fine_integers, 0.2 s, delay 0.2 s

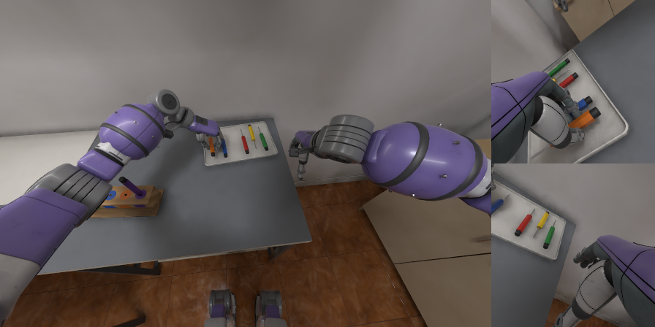R 458 -158 915, 0 0 -100, 100 0 0, 96, tips 15 -12 123, 21 106 124, 4 106 125, -13 107 122. L 573 129 845, 5 1 -100, -20 98 0, 12, tips 15 -33 124, 24 -60 125, 6 -60 125, -10 -41 57. Base. Head 0 54. Camera 154 0 1318, 58 0 -81, 0 -100 0
45754,-15814,91545,22211,22216,7,9600,1493,-1204,12306,2112,10565,12424,394,10633,12532,-1255,10669,12163,57315,12950,84548,-3154,30735,147,1233,1541,-3251,12431,2376,-6015,12484,573,-5953,12528,-994,-4143,5700,0,0,0,5,9500

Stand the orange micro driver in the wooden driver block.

45727,-15812,91512,22212,22218,1,9600,1492,-1200,12307,2112,10562,12425,393,10631,12533,-1256,10666,12164,56118,14343,92440,-4545,31022,-1142,32,1723,-4987,11871,2262,-5306,12250,580,-5166,12180,-993,-4206,5569,-26,6,0,2,9497
